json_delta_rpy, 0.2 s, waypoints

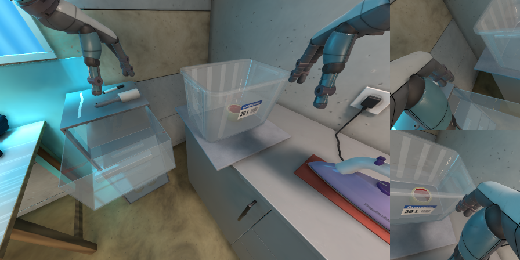R 626 -193 285, 0 0 -100, 100 0 0, 119, tips 21 -14 152, 30 130 154, 6 130 155. L 588 330 279, 0 0 -100, -100 0 0, 119, tips 22 14 152, 30 -130 154, 6 -130 154. Camera 259 17 421, 73 15 -66, 21 -98 0

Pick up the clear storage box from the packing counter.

{"right": {"position": {"x": 5.1, "y": 5.4, "z": 12.0}, "rotation": {"roll": 0.3, "pitch": -1.5, "yaw": 2.5}, "grip": 0.95, "thumb": {"thumb_x": 0.0, "thumb_y": 7.0, "thumb_z": 1.0}, "index": {"index_x": 0.0, "index_y": -7.0, "index_z": 1.0}, "middle": {"middle_x": 0.0, "middle_y": -7.0, "middle_z": 0.0}}, "left": {"position": {"x": 0.0, "y": 0.2, "z": 0.1}}}
